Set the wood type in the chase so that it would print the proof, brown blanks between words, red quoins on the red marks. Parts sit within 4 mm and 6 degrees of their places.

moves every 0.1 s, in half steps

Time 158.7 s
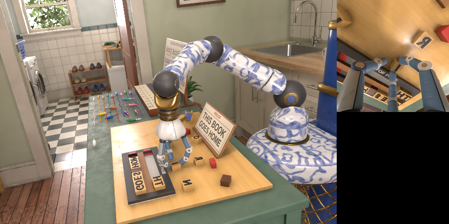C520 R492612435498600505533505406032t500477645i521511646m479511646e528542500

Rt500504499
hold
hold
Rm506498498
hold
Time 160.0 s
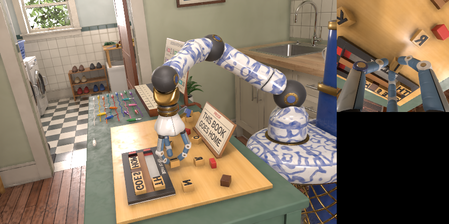C520 R491608434498600504533505406028t500480645i521509646m479509646e529540499

R454468462492510510500e516476494
R440482450490512512500
R442502450490512512500
R456516460492510512500
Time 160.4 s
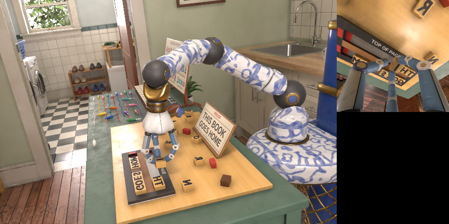C520 R481604425490600499525501403028t500480645i521509646m479509646e527543491

R470520478
R486520490
hold
hold
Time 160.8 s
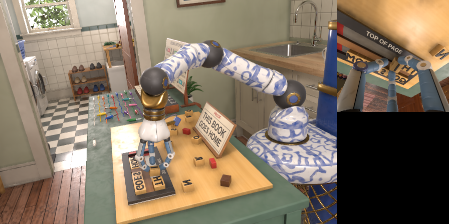C520 R477607422487599498522501403028t500480645i521509646m479509646e526544489

R494500498
hold
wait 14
R496506496498502500500t500499500i495500498m505500498
R496512494t500500499i494499498m506499498
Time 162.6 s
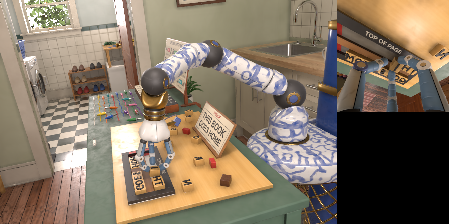C520 R478608422487599497522500402028t500479645i521509646m479509646e526544490

R498510494498502500500t500501500
R500508496t500501500
R500506496
hold
